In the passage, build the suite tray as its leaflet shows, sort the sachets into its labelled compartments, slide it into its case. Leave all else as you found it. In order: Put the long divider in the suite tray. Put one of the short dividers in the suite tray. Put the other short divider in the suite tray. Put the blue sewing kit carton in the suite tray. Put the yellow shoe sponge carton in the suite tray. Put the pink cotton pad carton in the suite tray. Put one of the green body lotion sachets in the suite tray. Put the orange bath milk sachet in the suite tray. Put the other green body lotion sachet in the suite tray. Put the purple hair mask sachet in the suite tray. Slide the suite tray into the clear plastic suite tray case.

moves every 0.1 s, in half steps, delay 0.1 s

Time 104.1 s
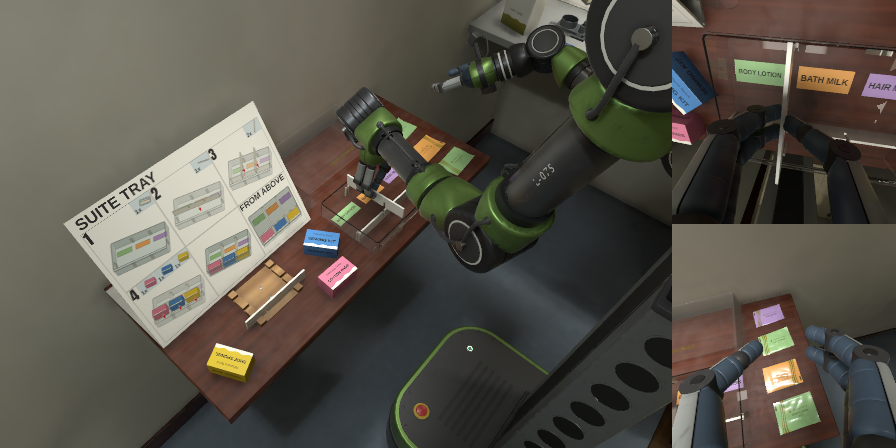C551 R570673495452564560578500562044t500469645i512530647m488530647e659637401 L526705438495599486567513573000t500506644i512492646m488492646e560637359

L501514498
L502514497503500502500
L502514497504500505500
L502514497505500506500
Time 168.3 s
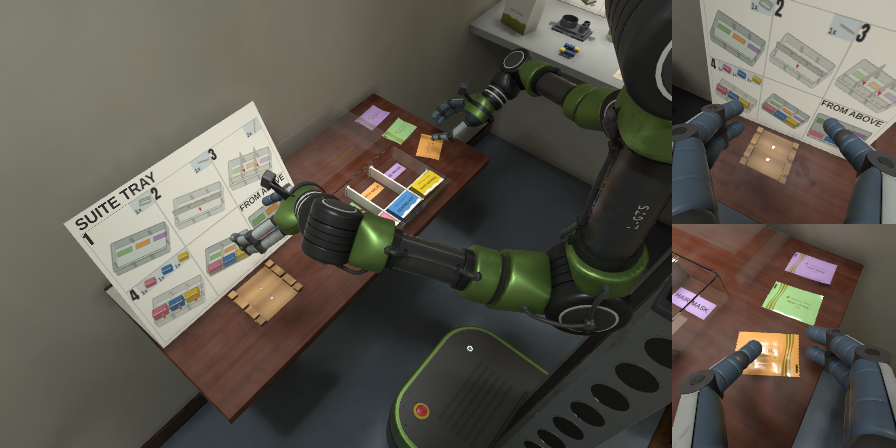C551 R573710498429568520517488598045t500468646i512531646m488531646e643640428 L471668385429564529537500593082t500550645i512451646m488451647e588639336

R488534504
R488546504
R492548501
R498536499
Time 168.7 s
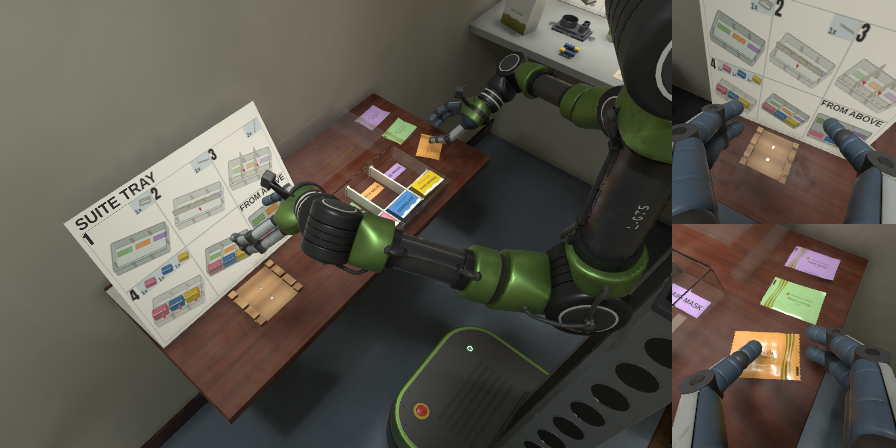C551 R571715499430569520517488598045t500468646i512531646m488531646e642639432 L471668386429564529537500593082t500550645i512451646m488451647e588639336

hold
hold
hold
hold
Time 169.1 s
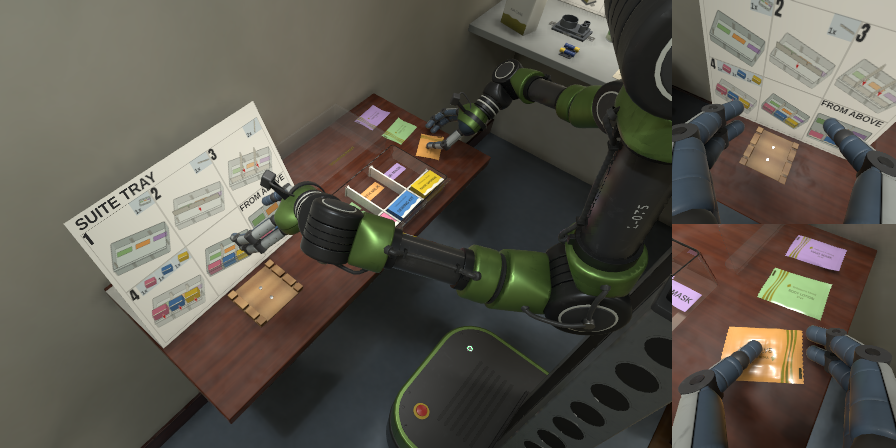C551 R571718499430568520517488598045t500469645i512531646m488531646e641639433 L471668385429564529537500593082t500550645i512451646m488451647e588639336

Rt500499500
Rt500504500i500496500m500496500
R501502498501498498500t500505500
R501504498i500495500m500496500
R501504498503496500500t500505500i500496500m500496500
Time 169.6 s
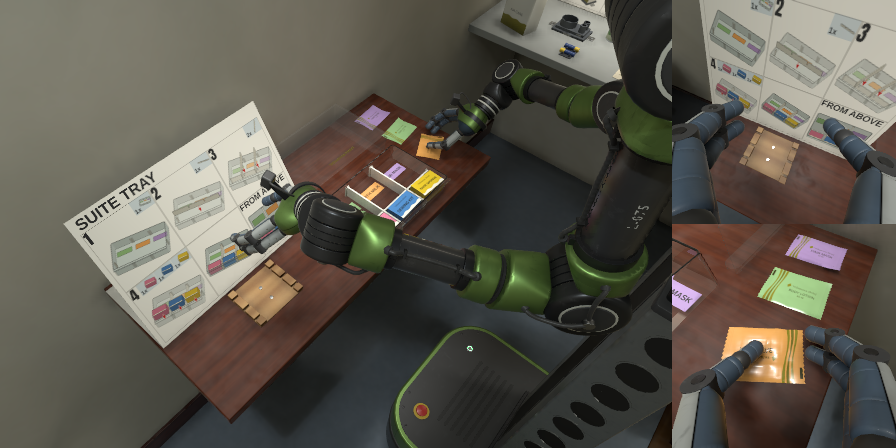C551 R571718499430569520516488598039t500472645i512528646m488528646e641639433 L470668385429564529537500593082t500550645i512451646m488451647e588639336

R501504498503496500500t500505500i500496500m500496500
R502502497504494498500t500505500i500496500m500496500
R501502498504494498500t500505500i500496500m500495500
R500502497507494497500t500505500i500496500
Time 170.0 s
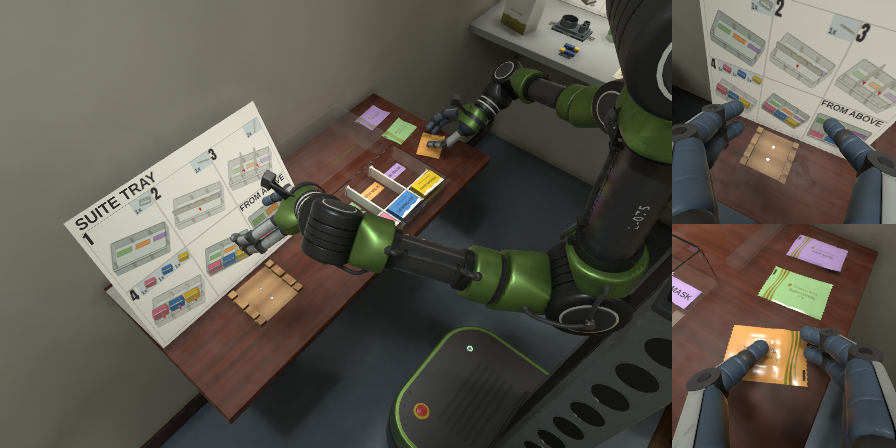C551 R571718499430569520514486598031t500477645i512523646m488527646e641639433 L471668385429564529537500593082t500550645i512451646m488451647e588639336

R501502498507492497500t500505500i500496500m500495500
R502502497507492497500t500505500i500496500m500495500
R501502498510492497500t500505500i500496500
R501502498512490496500t500505500i500496500m500495500
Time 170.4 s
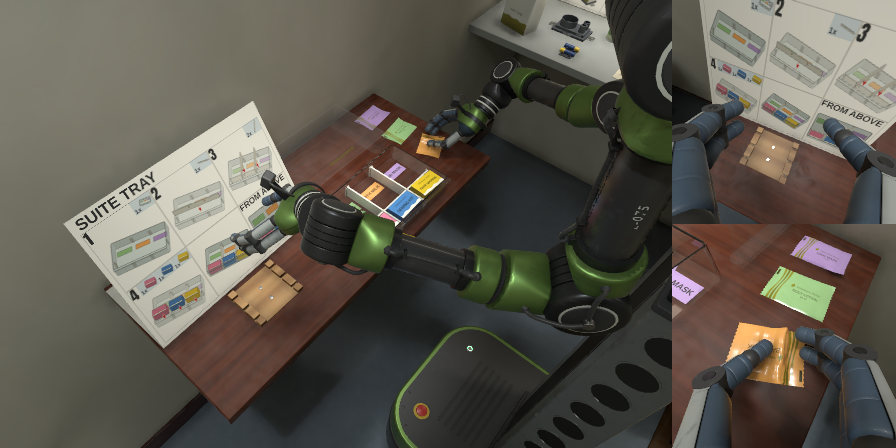C551 R571718498430569519510483598022t500481646i512519646m488522646e641639433 L470668385429564529537500593082t500550645i512451646m488451647e588639336

R501502498515486496500t500505500i500496500m500495500
R503504500519482494500t500505500i500496500m500495500
R503504500525476493500t500505500i500496500m500495500
R501504498529472491500t500505500i500496500m500495500
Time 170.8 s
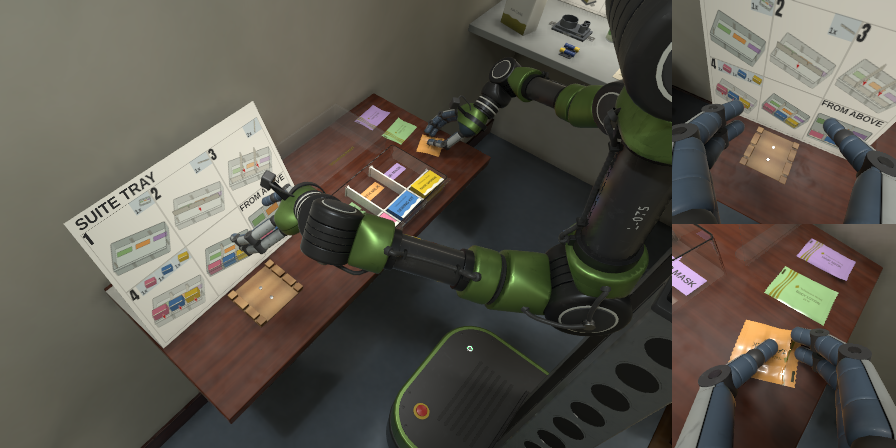C551 R570718498430569519502475597012t500486646i512514646m488517647e641639433 L470668385429564529537500593082t500550645i512451646m488451647e588639336

R502504497530472492500t500505500i500496500m500495500
R503504500522478493500t500505500i500496500m500495500
Rt500505500i500496500m500494500
R502504501507494497500t500505500i500496500
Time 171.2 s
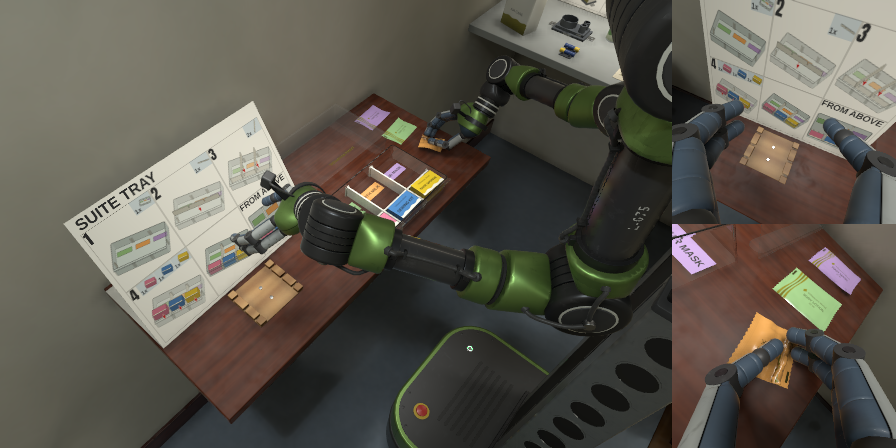C551 R571718498430569519488462592003t500492645i512510646m488514647e641639432 L471668385429564529537500593082t500550645i512451646m488451647e588639336

Rt500505500i500495500m500493499
Rt500501500i500495500m500498499
R500498500i500495500
R500478500i500495500
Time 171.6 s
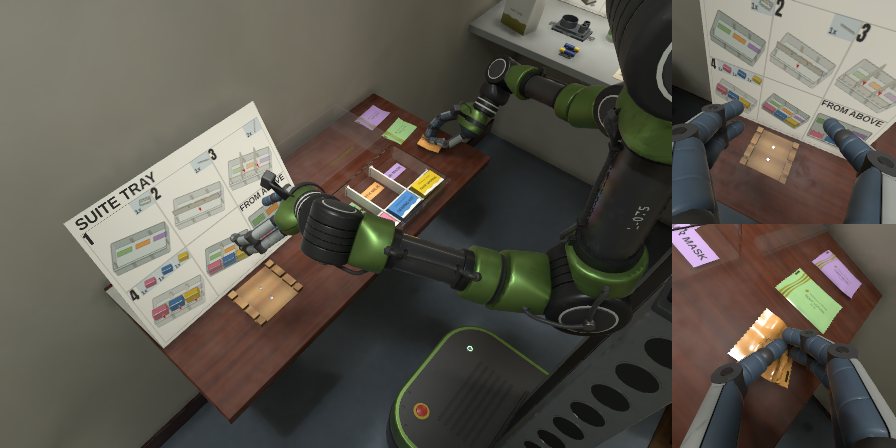C551 R571718498430569519486460591000t500494646i512505647m488513648e641639432 L471668385429564529537500593082t500550645i512451646m488451647e588639336

R501450498t500506497i500497498m500493497
R501416498t500518491i500490494m500485494
R497394493500502500500t500526484i500483489m500479490
R480394473499510502500t500526482i500480488m500480490
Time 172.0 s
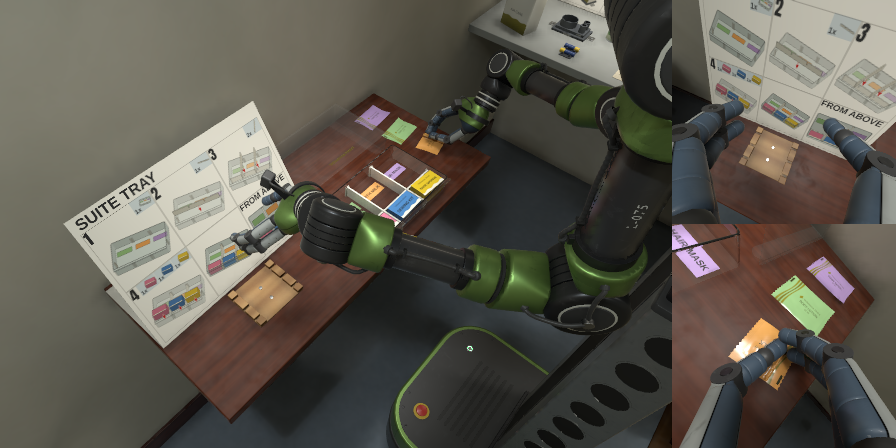C551 R571711498430569519486460591000t500498644i512503646m488506645e643640428 L470668386429564529537500593082t500550645i512451646m488451647e588639336

R458406451498518503500t500523484m500483491
R438426428496524502500t500520486
R426442417495526504500
R433458424495522504500t500518488i500484491m500486493
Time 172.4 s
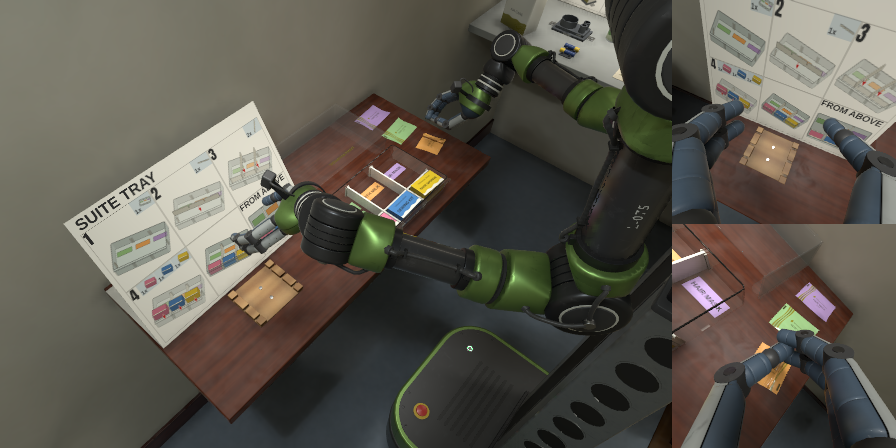C551 R564697491432569525495461592000t500502642i512501645m488504644e647640420 L471668385429564529537500593082t500550645i512451646m488451647e588639336

R449472440497516505500t500512493i500489495m500491496
R470484462498510503500t500506496i500494497m500496498
Rt500500499i500499499m500501500
Rt500496501i500502501m500505502
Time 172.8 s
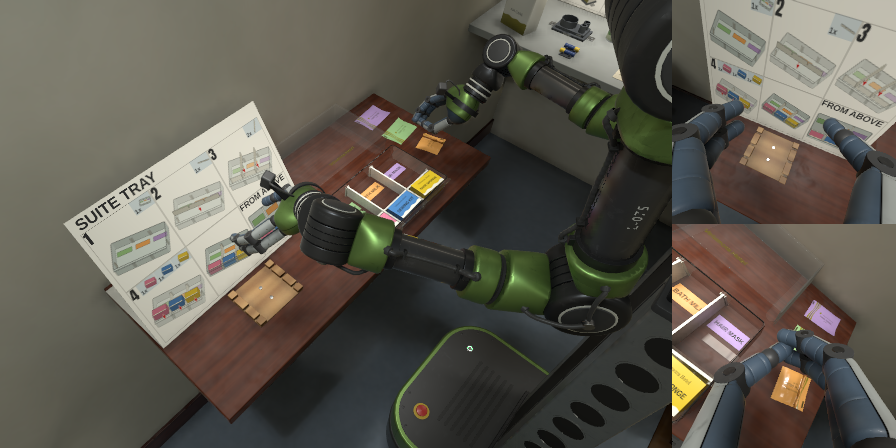C551 R556692482434569530504463593000t500500642i512502645m488505644e650640417 L470668385429564529537500593082t500550645i512451646m488451647e588639336

Rt500496501i500502501
hold
hold
R511506508496504495500t500496501i500504501m500502500
R522516518489512488500t500485502i500515502m500510501
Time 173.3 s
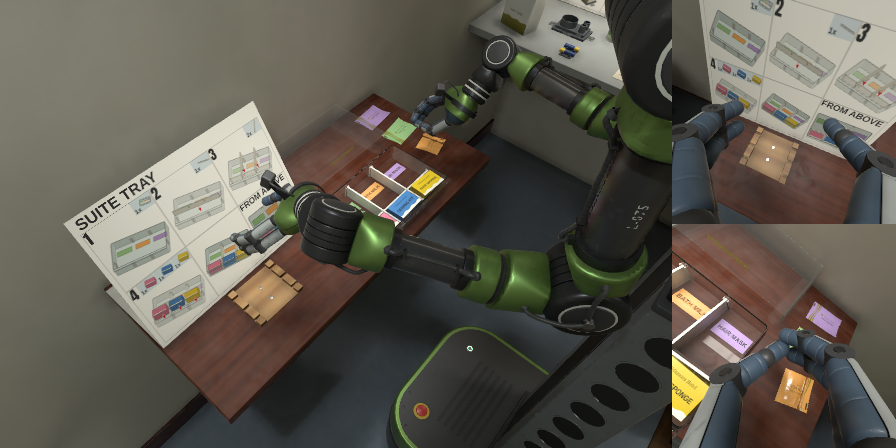C551 R556692482434569530504463593000t500497643i512503646m488509646e650640417 L470668385429564529537500593082t500550645i512451646m488451647e588639336

R533524530478522475500t500475502i500520502m500519501
R540528538468530465500t500473501i500525501m500521501
R545530544459538457500i500519500m500515500
R547532548456544452500t500491500i500512499
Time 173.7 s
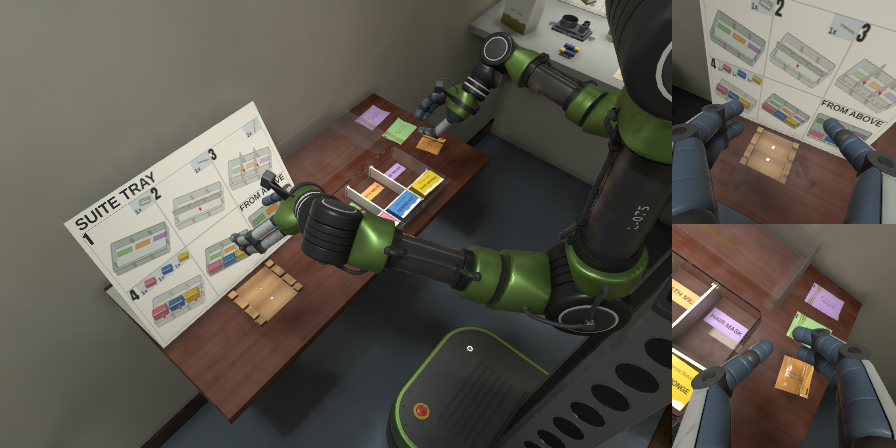C551 R561696487447580528511474596036t500472645i512524648m488527647e645640422 L471668385429564529537500593082t500550645i512451646m488451647e588639336

R547534548453546448500i500505499
R546536547453546445500
R540538540455544449500
R535540534459540454500i500499500
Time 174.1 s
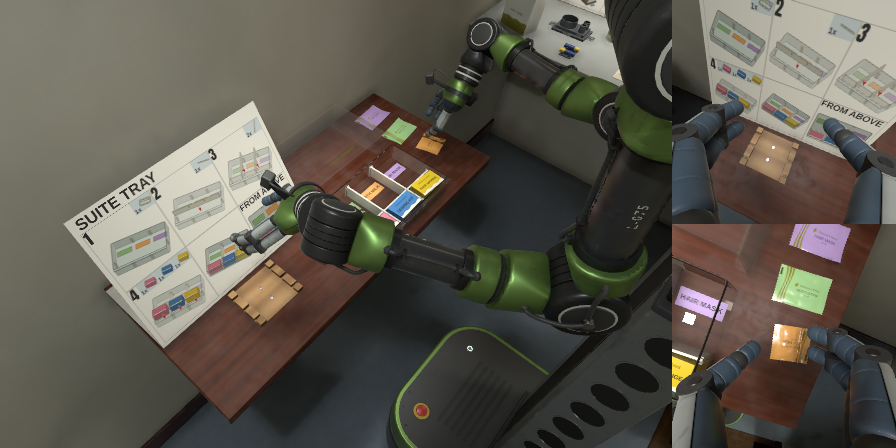C551 R568702494476596515530492595048t500467645i512532647m488531647e636639434 L470668385429564529537500593082t500550645i512451646m488451647e588639336

R526540526468532463500t500501501
R517538517477522474500
R510526510t500501500
R506514502495506494500
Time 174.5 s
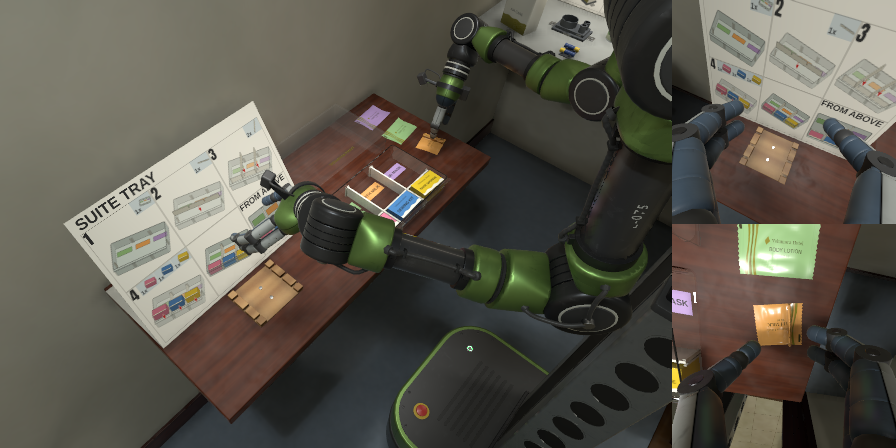C551 R573709498497600500545502589047t500467646i512531647m488531647e630636444 L470668386429564529537500593082t500550645i512451646m488451647e588639336

R503504500
hold
hold
hold
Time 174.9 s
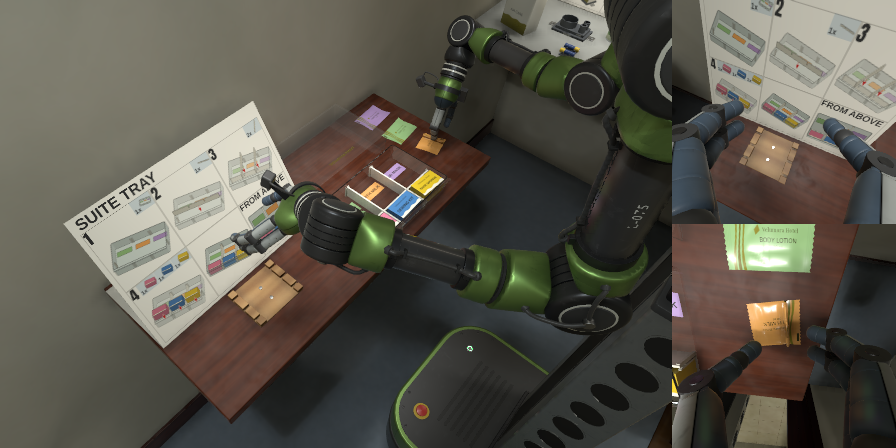C551 R573710498499600498547502588046t500468645i512531647m488531647e630636445 L471668385429564529537500593082t500550645i512451646m488451647e588639336

R493516503501502498500
R488534506500504497500
R488546504
R493548503
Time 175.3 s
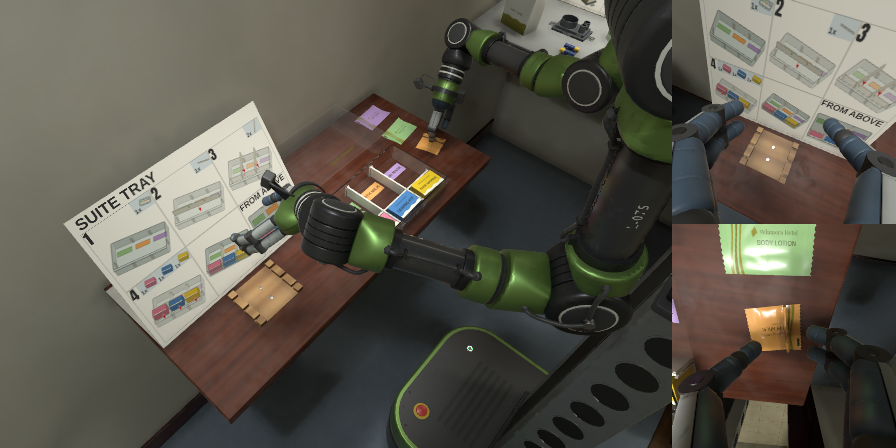C551 R572714499500600498548502588046t500468645i512531647m488531647e628635447 L471668385429564529537500593082t500550645i512451646m488451647e588639336

R497534500
hold
hold
hold
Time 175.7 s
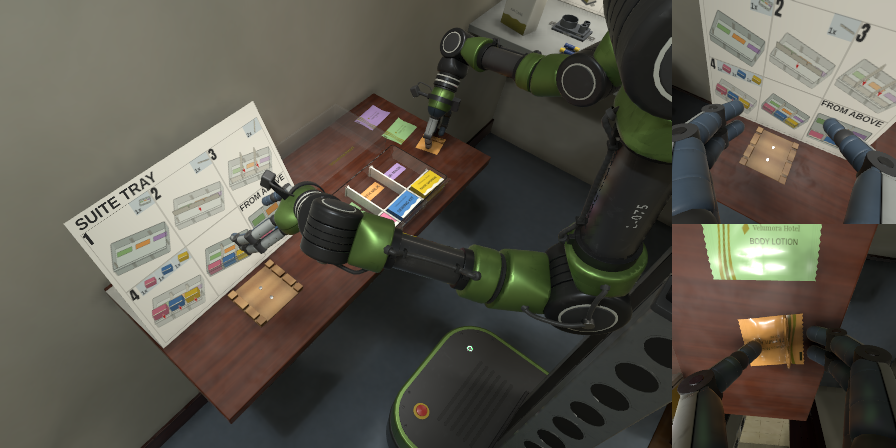C551 R571719499500600498548502588046t500468645i512531647m488531647e626634449 L471668386429564529537500593082t500550645i512451646m488451647e588639336

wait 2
R501504498t500501501i500498500m500498500
R501506498t500505500i500495500m500494500
Ri500495500
R501506498500500500500t500505500i500495500m500494500
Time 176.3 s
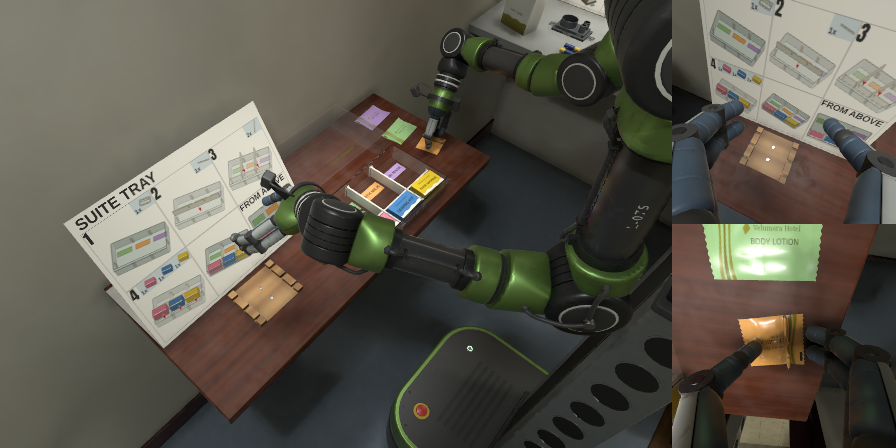C551 R571719499500600498548502588042t500470646i512529647m488529647e626634449 L471668385429564529537500593082t500550645i512451646m488451647e588639336

Rt500505500i500495500m500494500
Rt500505500i500495500m500494500
R503506500500500500500t500505500i500495500m500494500
Rt500500499i500495500m500494500
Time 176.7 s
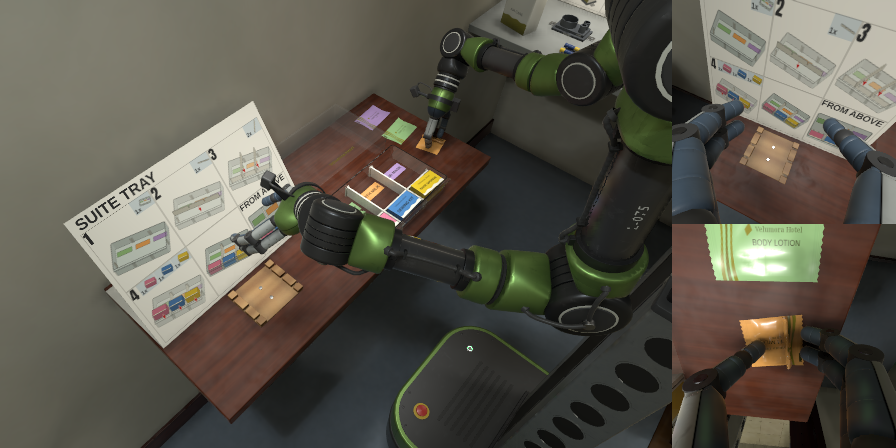C551 R571719499499600497548503588033t500473646i512524647m488522647e626633449 L470668385429564529537500593082t500550645i512451646m488451647e588639336

R504506501500500500500t500499500i500495500m500494500
Ri500495500m500494500
Ri500495500m500495500
Ri500495500m500494500
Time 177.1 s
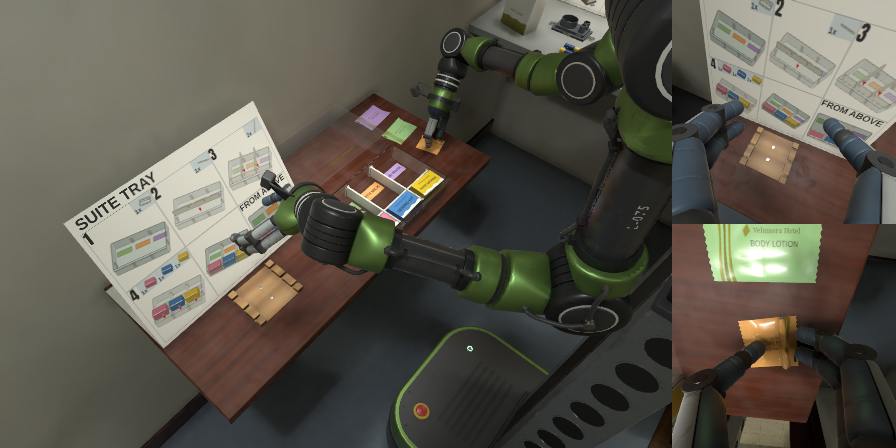C551 R571719499499600497548503588029t500472645i512519647m488516647e626633450 L471668385429564529537500593082t500550645i512451646m488451647e588639336

R502504497501500498500i500495500m500494500
R502504497505500496500i500495500m500494500
R502504497508500496500i500495500m500494500
R502504497511500495500i500495500m500494500
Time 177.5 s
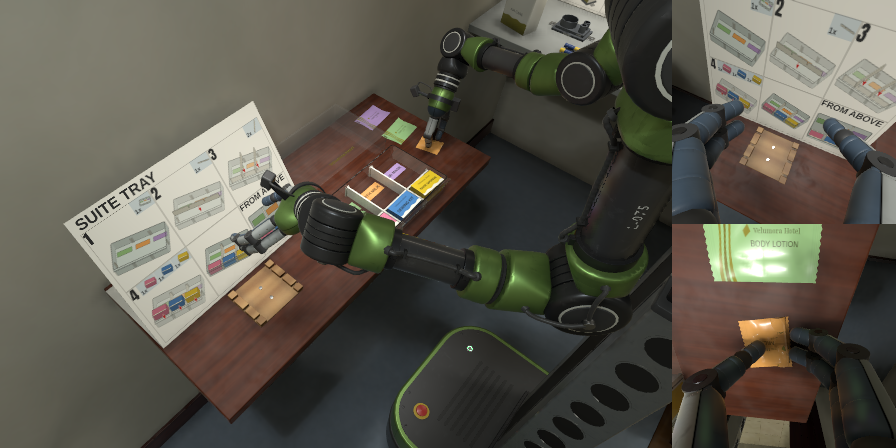C551 R571719499500600498548502588023t500472645i512513647m488510647e626634449 L470668385429564529537500593082t500550645i512451646m488451647e588639336

Ri500495500m500494500
R502506497i500495500m500494500
Ri500495500m500494499
Ri500495500
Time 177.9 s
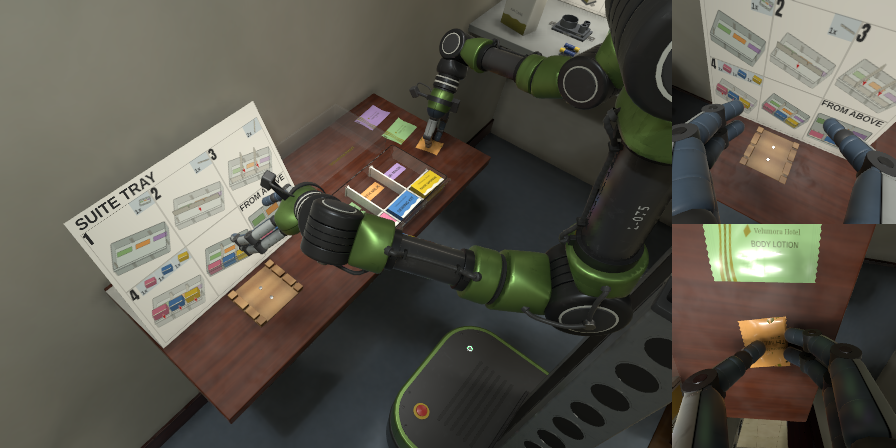C551 R571718499501600502548498588017t500472645i512508647m488504647e627634448 L471668385429564529537500593082t500550645i512451646m488451647e588639336

Ri500495500
R504502498i500494500m500498500
R504480498t500505499i500496498m500495498
R504454498t500517495i500488493m500486493
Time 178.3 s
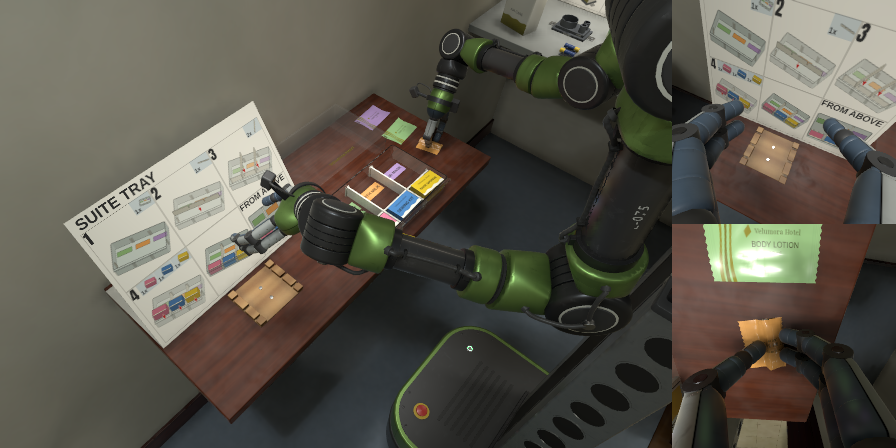C551 R571718499501600502548498588012t500472645i512502647m488501647e627634447 L470668385429564529537500593082t500550645i512451646m488451647e588639336

R501418498t500528489i500482489m500479488
R497394493503500500500t500527488i500482489m500479487
R481394472510498507500t500522490i500486492m500483489
R461406448519494515500
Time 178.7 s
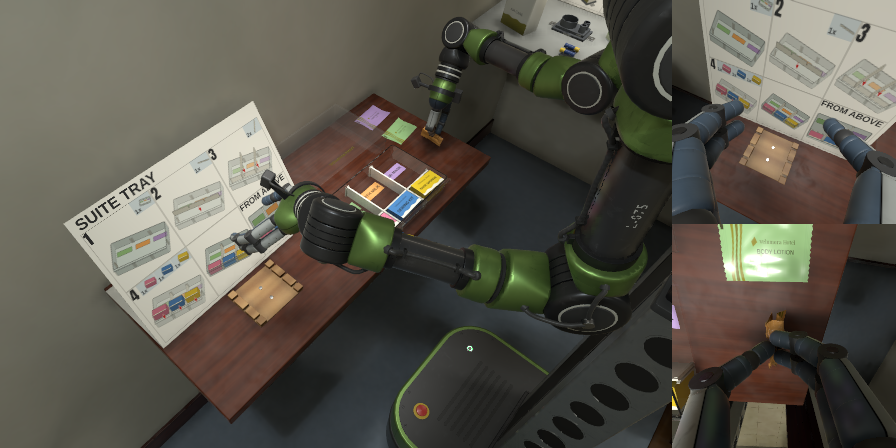C551 R571707499501600503548497588000t500482642i512495643m488496644e630636443 L470668386429564529537500593082t500550645i512451646m488451647e588639336

R440426426524490524500i500485491
R429442413528490527500i500482489m500480487
R436458421524490524500
R450472438518494520500t500511497i500478486
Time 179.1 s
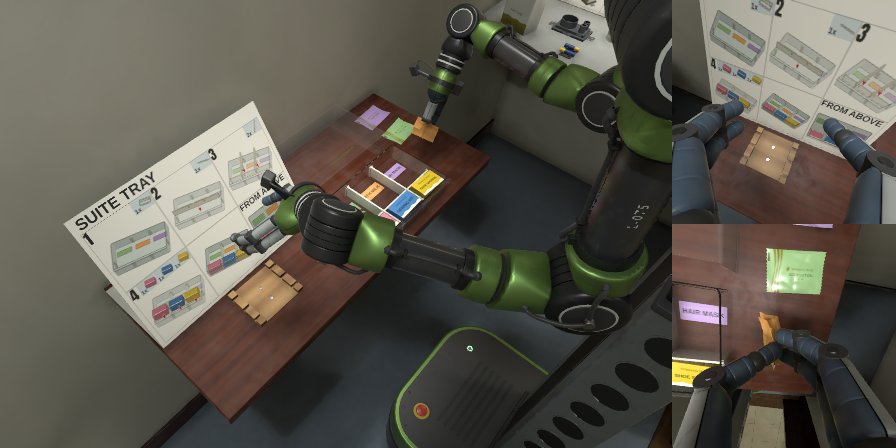C551 R561695488489598516545491589000t500492637i512501647m488501647e635639432 L471668385429564529537500593082t500550645i512451646m488451647e588639336

R472484463511496512500
R485492482
Ri500477485
Rt500510497i500476485
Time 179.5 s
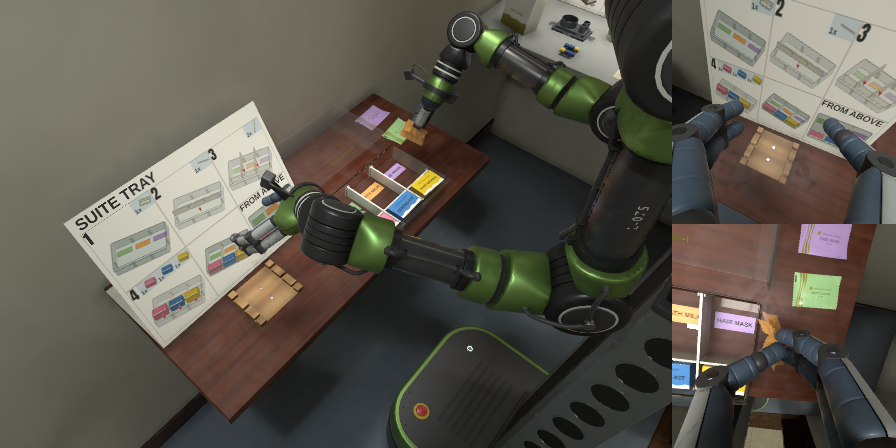C551 R556692482483596521543488589000t500493637i512502648m488500647e638639429 L470668385429564529537500593082t500550645i512451646m488451647e588639336

hold
hold
hold
hold
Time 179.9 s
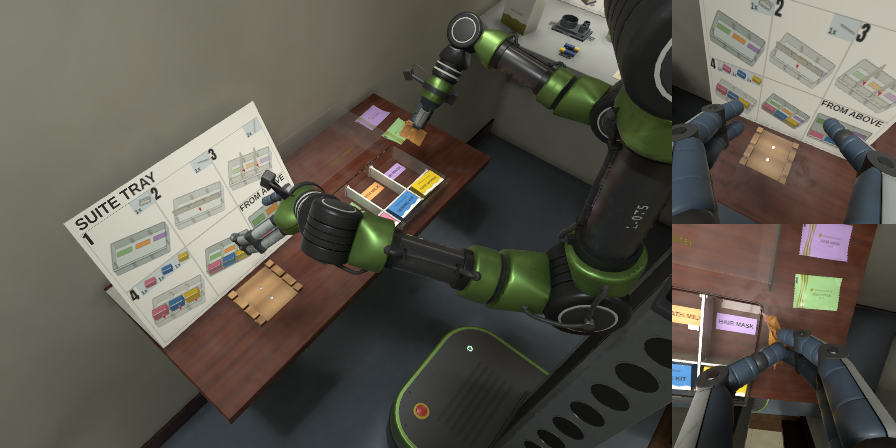C551 R556692482482596521543488589000t500493637i512502648m488501648e638639428 L470668385429564529537500593082t500550645i512451646m488451647e588639336

R488494482504498505500
R471490465510496510500
R445484435519492518500
R424480410526490526500
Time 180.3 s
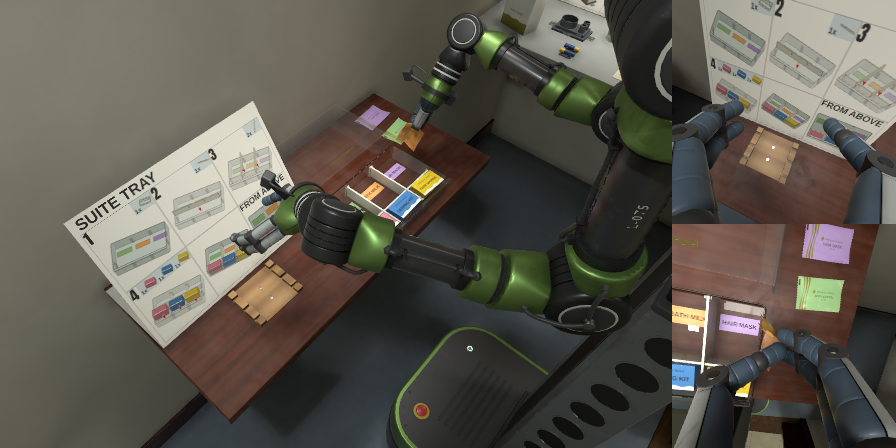C551 R553692480480595524543487589000t500493638i512501648m488501648e639640426 L470668386429564529537500593082t500550645i512451646m488451647e588639336

R404480386533486533500t500511496
R391484373537486538500
R393492374538486539500
R402504382535486537500
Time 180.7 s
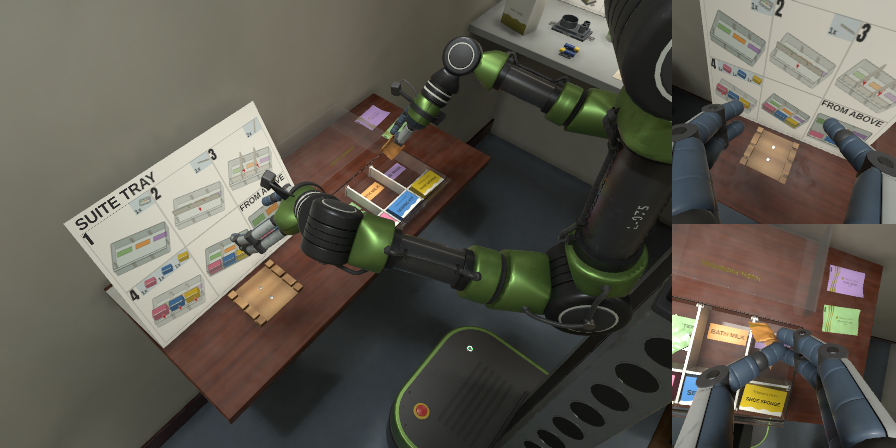C551 R538689463463585538540477589000t500492639i512501648m488501647e644640422 L471668385429564529537500593082t500550645i512451646m488451647e588639336

R422526406529486532500t500512495
R444548429522490525500t500515493
R469576457513492516500t500517491i500480488m500486491
R487592476508496510500t500523488i500487494
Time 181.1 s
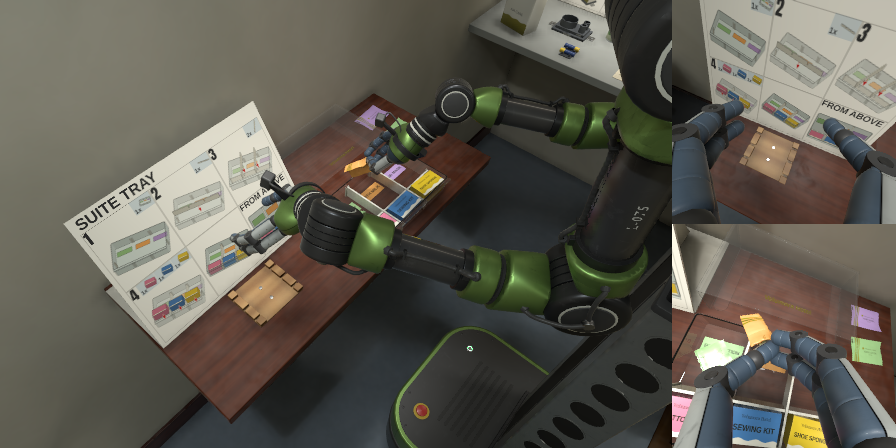C551 R525693449448571548539470587000t500481645i512490639m488489641e645640421 L470668385429564529537500593082t500550645i512451646m488451647e588639336

R509592487t500526486i500492498m500492494
R524578490i500497501
R535562488i500497500
R538548488t500520490i500493497
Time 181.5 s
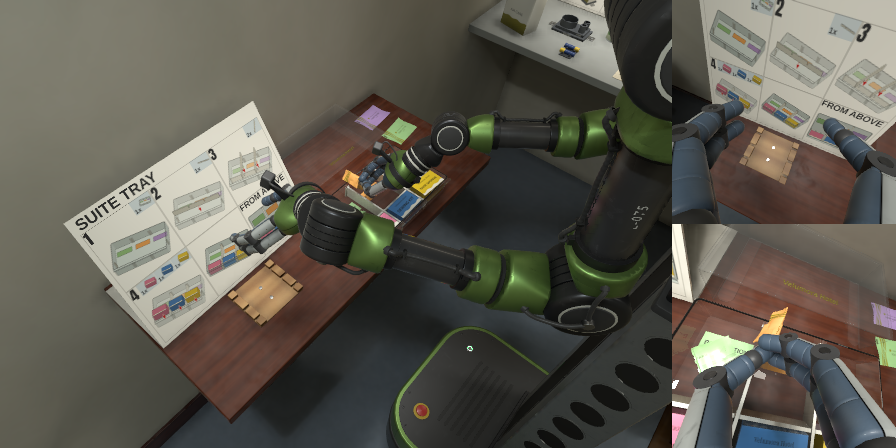C551 R525706447446568549538469587000t500487642i512488639m488490642e645640421 L470668385429564529537500593082t500550645i512451646m488451647e588639336

R530532489
hold
hold
Ri500492495
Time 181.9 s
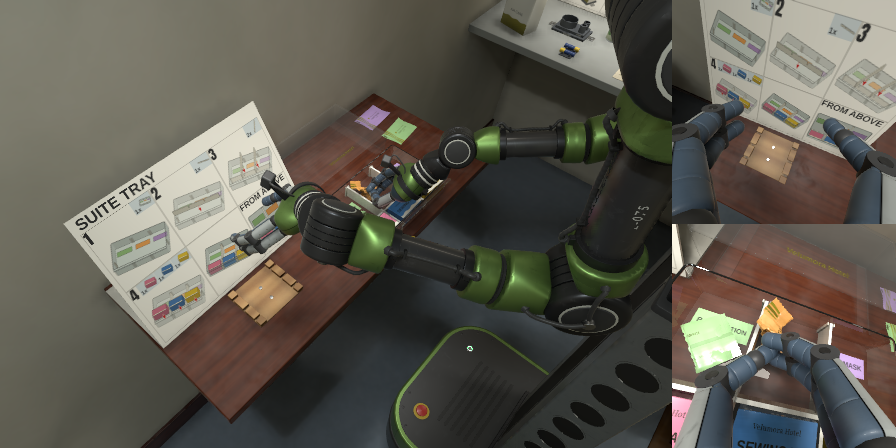C551 R529711445445568549538469587000t500488642i512487639m488490641e647640421 L471668385429564529537500593082t500550645i512451646m488451647e588639336

R503500500
hold
hold
hold
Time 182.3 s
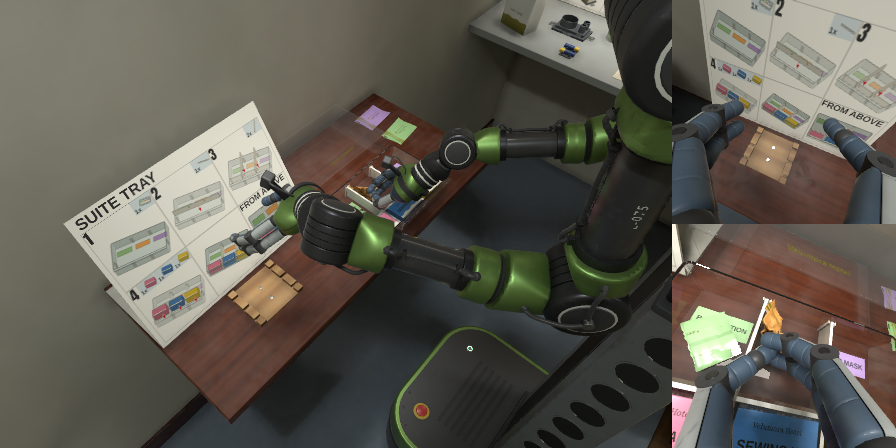C551 R530712445445568548538469587000t500488642i512487639m488490641e648640421 L470668385429564529537500593082t500550645i512451646m488451647e588639336

hold
hold
hold
hold
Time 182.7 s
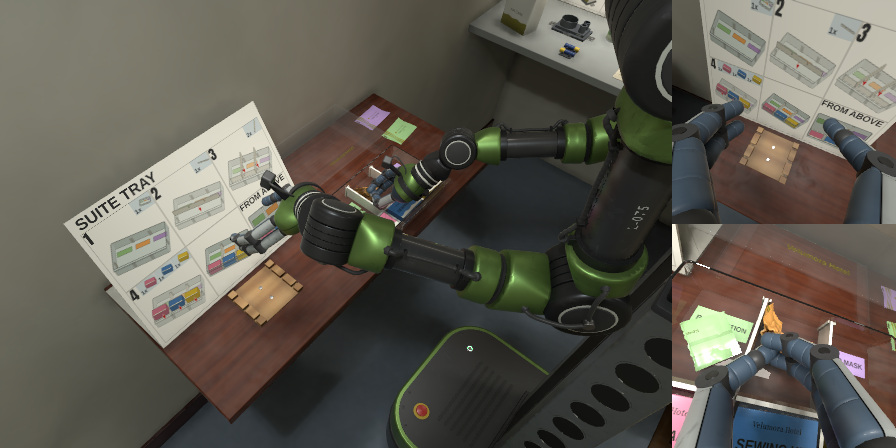C551 R530712445445568548538469587000t500488642i512487639m488490641e647640421 L470668385429564529537500593082t500550645i512451646m488451647e588639336

hold
hold
hold
hold
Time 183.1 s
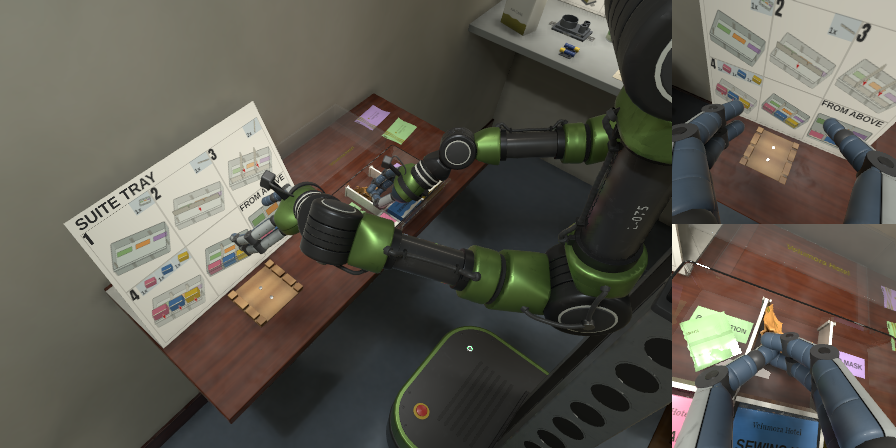C551 R530712445445568548538469587000t500488642i512487640m488490642e647640421 L470668385429564529537500593082t500550645i512451646m488451647e588639336

hold
hold
hold
hold
hold
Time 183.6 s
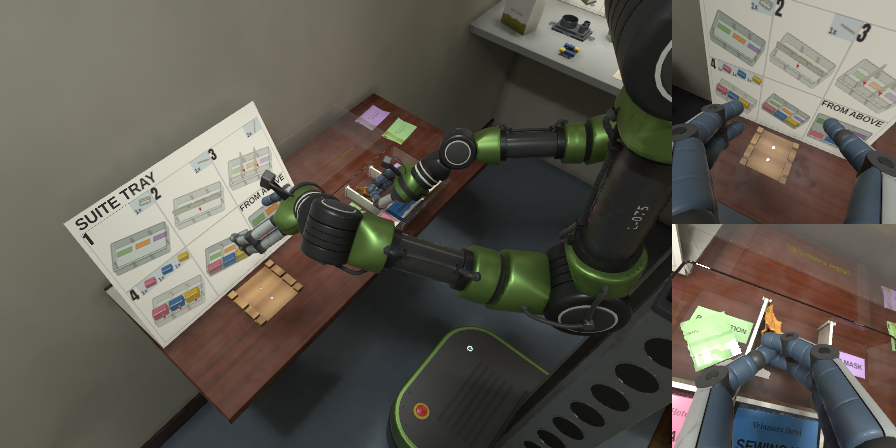C551 R530712445445568548538469587000t500488642i512487639m488490642e647640421 L470668385429564529537500593082t500550645i512451646m488451647e588639336

hold
hold
hold
hold
hold
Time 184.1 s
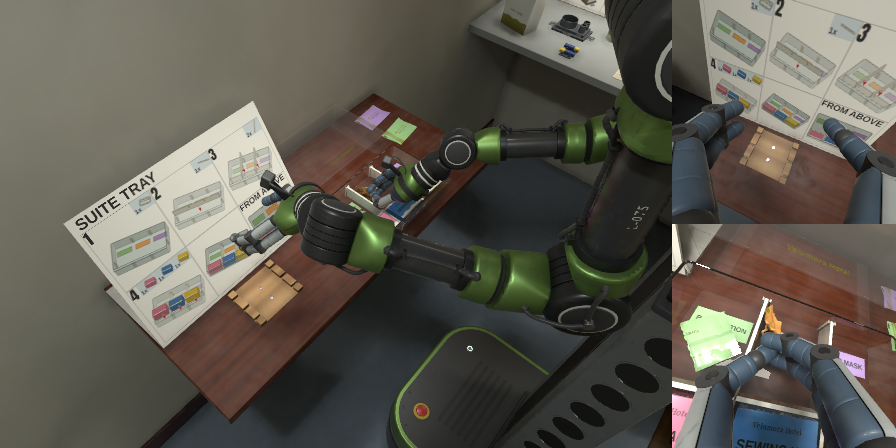C551 R530712445445568548538469587000t500488642i512487639m488490642e647640421 L470668385429564529537500593082t500550645i512451646m488451647e588639336

hold
hold
hold
hold
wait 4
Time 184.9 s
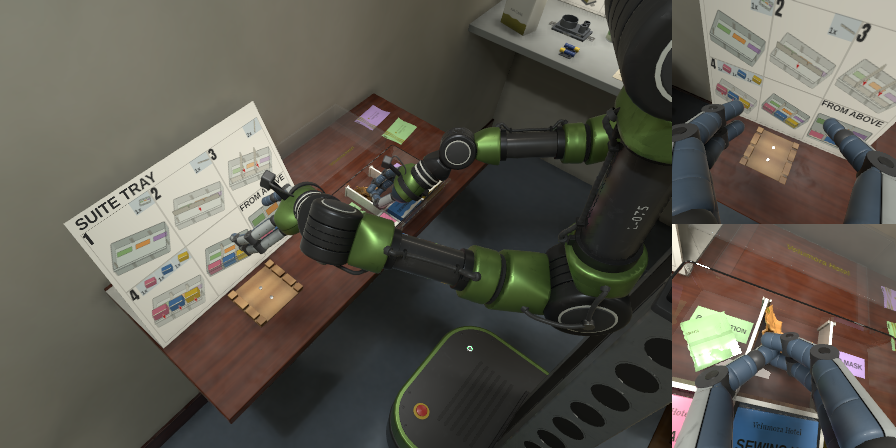C551 R530712445445568548538469587000t500488642i512487639m488490642e647640421 L470668385429564529537500593082t500550645i512451646m488451647e588639336

hold
hold
hold
hold
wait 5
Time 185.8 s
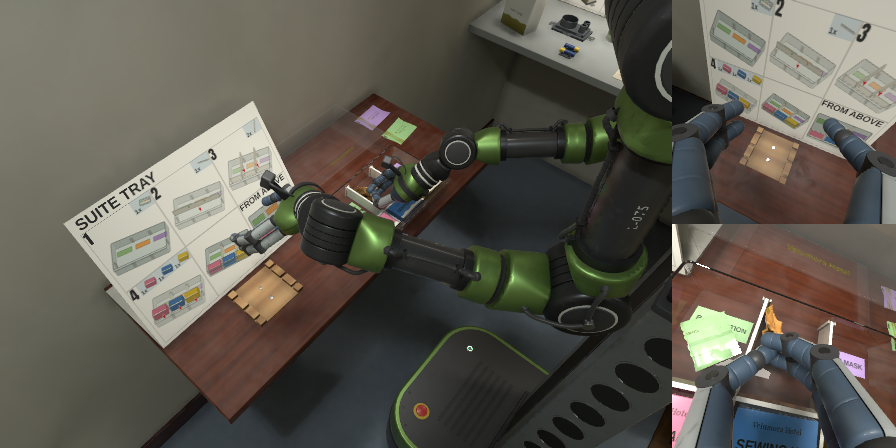C551 R530712445445568548538469587000t500488642i512487639m488490642e647640421 L470668385429564529537500593082t500550645i512451646m488451647e588639336

hold
hold
hold
hold
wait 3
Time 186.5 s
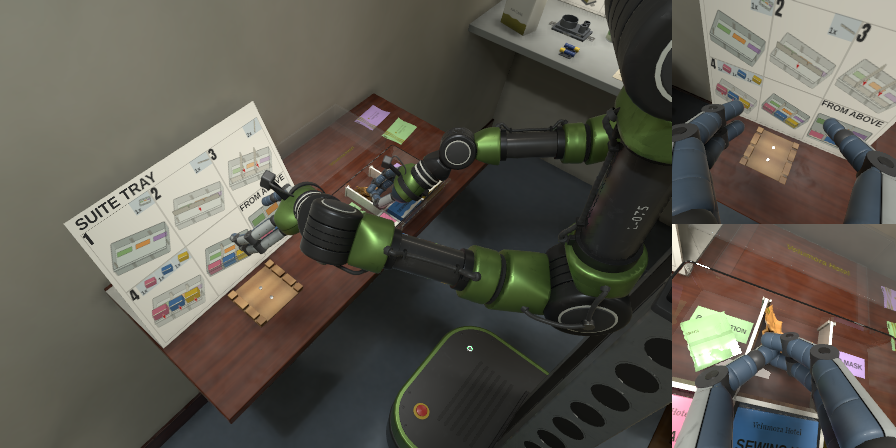C551 R530712445445568548538469587000t500488642i512487639m488490642e647640421 L470668385429564529537500593082t500550645i512451646m488451647e588639336

hold
hold
hold
hold
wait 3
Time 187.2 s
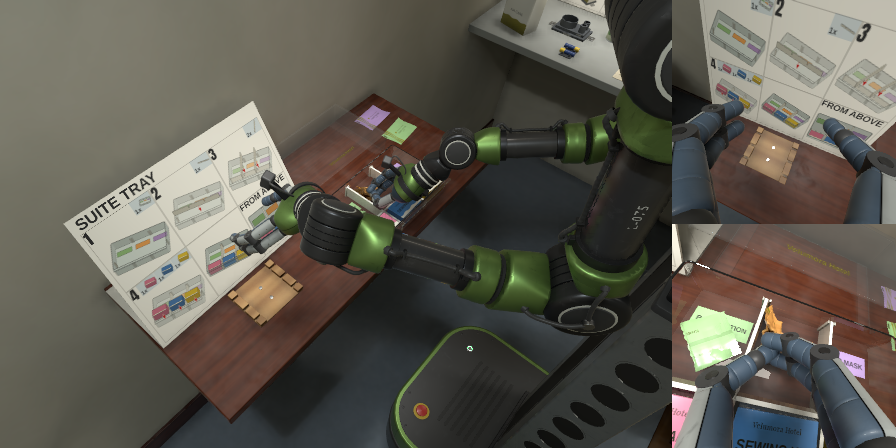C551 R530712445445568548538469587000t500488642i512487639m488490642e647640421 L470668385429564529537500593082t500550645i512451646m488451647e588639336

hold
hold
hold
hold
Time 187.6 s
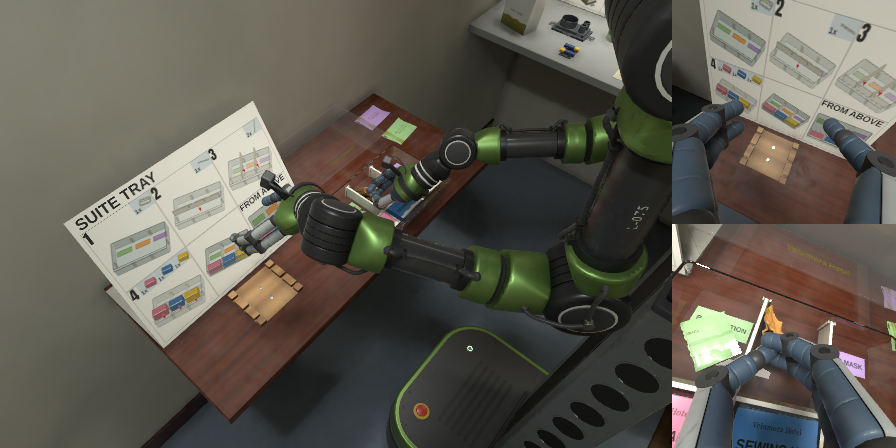C551 R530712445445568548538469587000t500488642i512487639m488490642e647640421 L470668385429564529537500593082t500550645i512451646m488451647e588639336

hold
hold
hold
hold
hold
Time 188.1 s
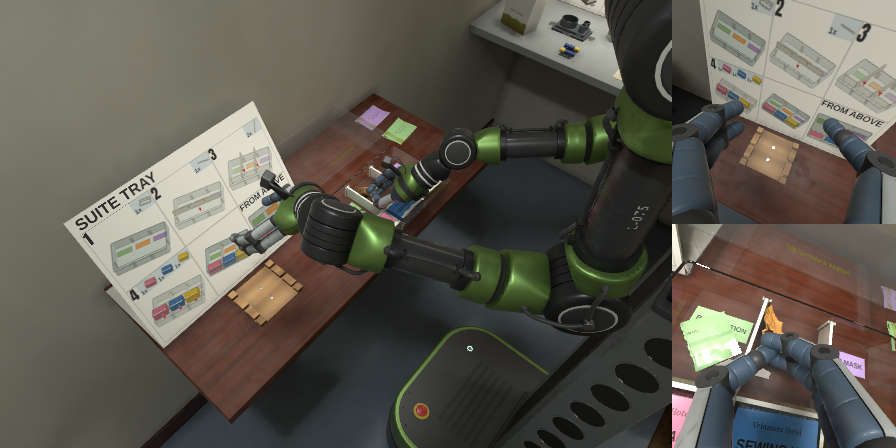C551 R530712445445568548538469587000t500488642i512487639m488490642e647640421 L470668385429564529537500593082t500550645i512451646m488451647e588639336

hold
hold
hold
hold
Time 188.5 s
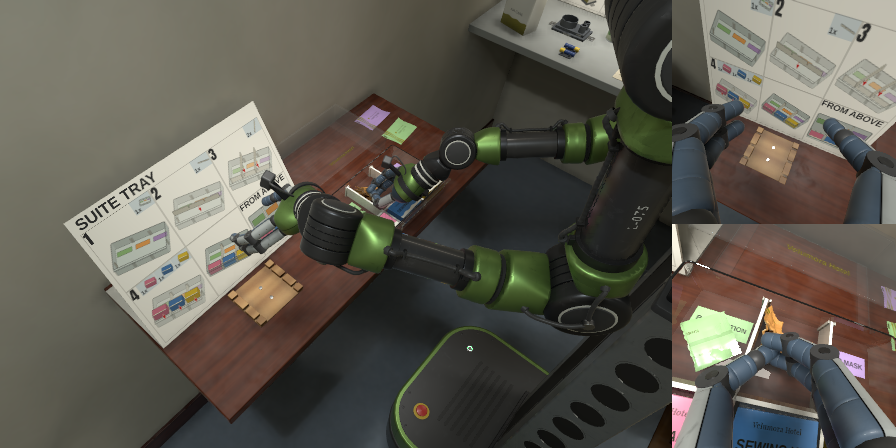C551 R530712445445568548538469587000t500488642i512487639m488490641e647640421 L470668385429564529537500593082t500550645i512451646m488451647e588639336

hold
hold
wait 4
R508500506
R514500512
